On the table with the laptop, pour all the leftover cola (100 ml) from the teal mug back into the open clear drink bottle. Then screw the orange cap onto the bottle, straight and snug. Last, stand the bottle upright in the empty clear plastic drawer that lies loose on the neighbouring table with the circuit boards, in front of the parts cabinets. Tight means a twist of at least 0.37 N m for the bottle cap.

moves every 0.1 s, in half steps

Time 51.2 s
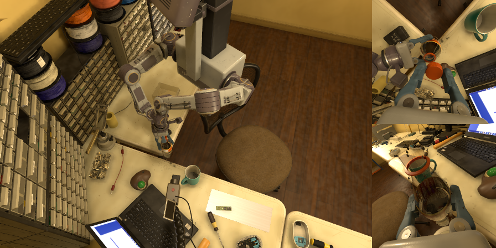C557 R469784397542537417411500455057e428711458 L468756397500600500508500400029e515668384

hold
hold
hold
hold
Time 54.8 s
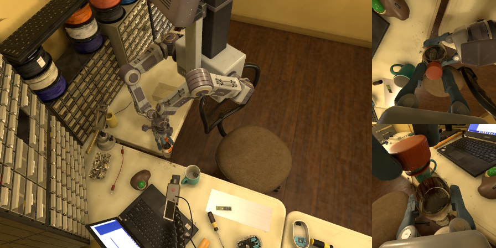C557 R469785397542537417411500455057e428711458 L468765399500600500536500593029e509662400

L500504500500614500500e498502499
L500504500500606500500
L500502500500590500500e497502501
L500502500500576500500e499504497
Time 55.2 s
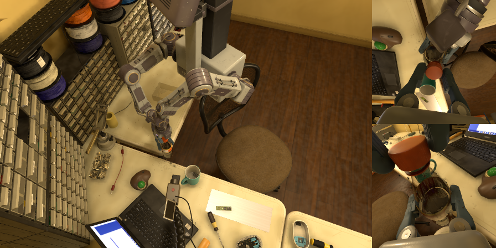C557 R469785397542537417411500455057e428711458 L468765399500600500582500557029e508662401

L500502500500564500500e501504491
L500502500500558500500
L500502500500554500500
L500502500500550500500
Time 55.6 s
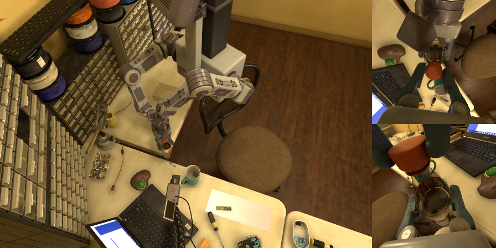C557 R468785397541537417410500456057e428711458 L468765398500600500596500528029e509662400

L499502502500542500500
L499502502500532500500e498504499
hold
hold
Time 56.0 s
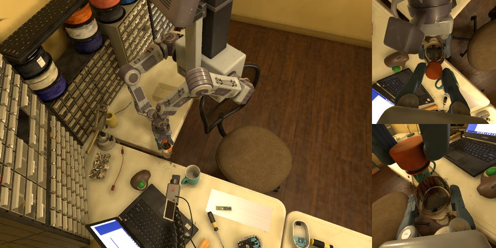C557 R468785397541537417410500456056e428712459 L468765398500600500599500511029e508662401

L501502503500508500500
hold
hold
hold
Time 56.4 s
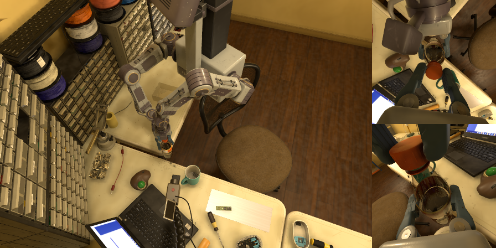C557 R468785397541537417410500456056e428712459 L468765398500600500600500509029e508662400

R501498498502496501516 L499502502
hold
hold
R501498498500498500500
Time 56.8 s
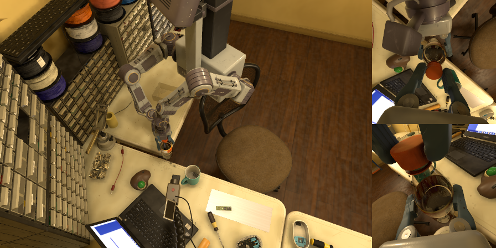C557 R468784397541537417411500455069e428711458 L468765398499600499600501507029e508662401

hold
hold
R497502505
R492500514
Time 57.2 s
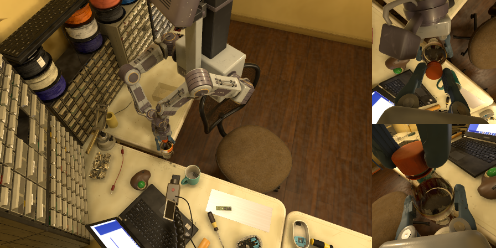C557 R468784397542537417411500455072e428711458 L468765399500600500600500507029e508663400

R485500528
R477500547
R468496565
R458486582
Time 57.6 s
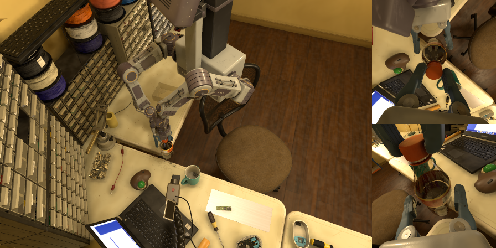C557 R465784403542538417411500455072e425710462 L468765399500600500600500507029e508663400

R450472591500502500500 L500496500
R443460594503506499500 L500492500
R435454592510516499500 L500482500
R427454582520528498500 L500470500
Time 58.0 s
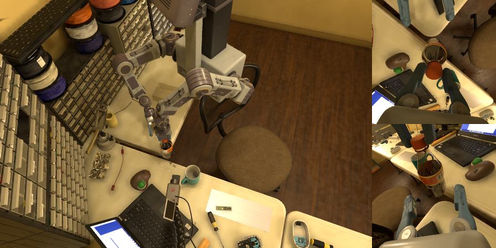C557 R457779418539540417409501458072e419704470 L468764399500600500600500507029e509662401

R416460573529542499500 L500458500
R409464566536554498500 L500448500
R405468564539562498500 L500444500
R403468563540566499500 L500444500
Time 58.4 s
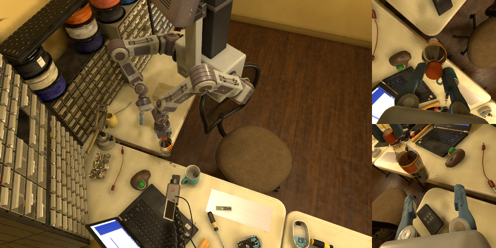C557 R443773429518554418402507483072e417689479 L468757399499600500600501507029e512658402

R401468564543568498500 L500454500
R396468568547570500500 L500466500
R396468568547570500500 L500478500
R399468567544566501500
